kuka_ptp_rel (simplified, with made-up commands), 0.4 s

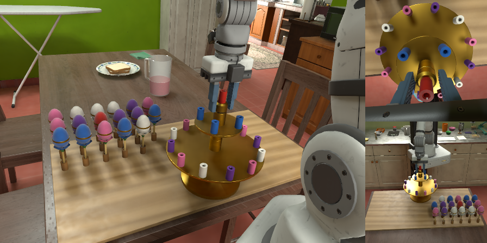R joints 35 15 127 0 38 -11, 386 -229 248, 0 0 -100, -41 -91 0, 40. Torso joints 542. Base. Camera 77 297 535, 55 -68 -49, -75 -66 7

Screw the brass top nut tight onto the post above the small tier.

PTP_REL {A1 0.13, A2 0.05, A3 -0.17, A4 0.41, A5 0.29, A6 -45.42}
